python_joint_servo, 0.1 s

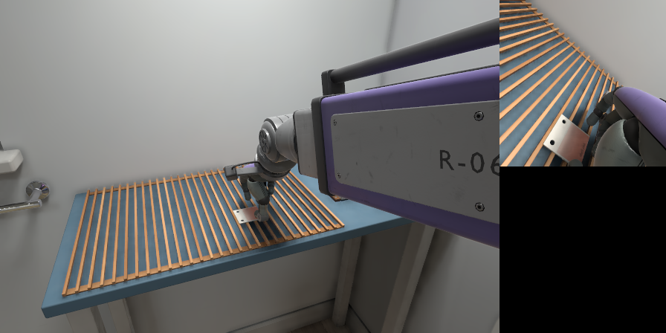R joints -2 71 39 -2 -34 3, 653 29 24, 0 0 -100, 100 0 0, 25, tips 16 17 107, 16 78 105, 7 36 87, -8 31 78, -18 32 70. Torso joints 692. Base. Camera 147 208 396, 84 -29 -45, -33 -94 -1
arm.servo_j([-0.028, 1.242, 0.039, -0.032, -0.595, 0.047])
arm.gripper.move(0.025)
arm.move_thumb(0.016, 0.017, 0.107)
arm.move_index(0.016, 0.078, 0.105)
arm.move_middle(0.007, 0.036, 0.087)
arm.move_ring(-0.008, 0.031, 0.078)
arm.move_little(-0.018, 0.032, 0.070)
torso.move(0.692)
base.move(0.000, 0.000, 0.000)

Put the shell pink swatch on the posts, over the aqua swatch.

arm.servo_j([-0.027, 1.233, 0.041, -0.032, -0.587, 0.046])
arm.move_middle(0.007, 0.036, 0.086)
arm.move_ring(-0.008, 0.031, 0.077)
arm.move_little(-0.018, 0.033, 0.070)
